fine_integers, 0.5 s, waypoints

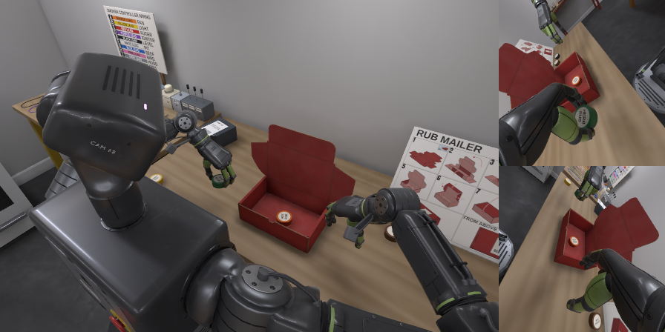R 422 -222 151, 10 -4 -99, 35 94 0, 76, tips 15 1 125, 23 92 126, 7 92 126, -10 40 66, -21 39 59. L 419 203 123, 5 1 -100, -10 99 1, 45, tips 16 -12 124, 24 -72 125, 6 -72 126, -10 -42 56, -22 -42 51. Base. Camera -103 -349 797, 60 49 -64, 59 -80 -6
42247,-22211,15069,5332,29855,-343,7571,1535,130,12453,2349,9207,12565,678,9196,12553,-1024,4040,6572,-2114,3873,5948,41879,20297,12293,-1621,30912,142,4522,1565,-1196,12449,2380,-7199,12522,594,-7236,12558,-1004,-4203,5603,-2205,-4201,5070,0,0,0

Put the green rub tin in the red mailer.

42243,-22301,15051,5333,29850,-337,7630,1545,75,12441,2343,9205,12567,675,9206,12556,-1029,4046,6592,-2072,3876,5944,43506,6737,11342,-383,30881,22,3034,1628,-3163,12163,2280,-6344,12345,636,-6097,12256,-1050,-4151,5671,-2170,-4203,5055,-1,-7,-5
